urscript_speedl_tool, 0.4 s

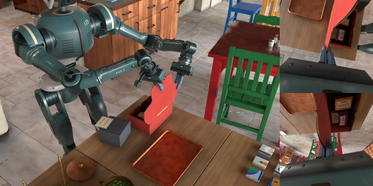R 96 713 1109, 40 87 28, -80 18 58, 2. L 192 788 1235, -28 87 -41, -82 1 58, 2. Base. Camera 942, 0 56 83, 100 0 0

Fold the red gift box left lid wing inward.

speedl(in_tool([0.008, 0.038, 0.011, 1.00, 0.00, -0.52]), a=5) # right
rq_move(254) # right
speedl(in_tool([0.000, 0.000, 0.000, 0.00, 0.00, 0.00]), a=5) # left
rq_move(255) # left
set_base([0.000, 0.000, 0.000])
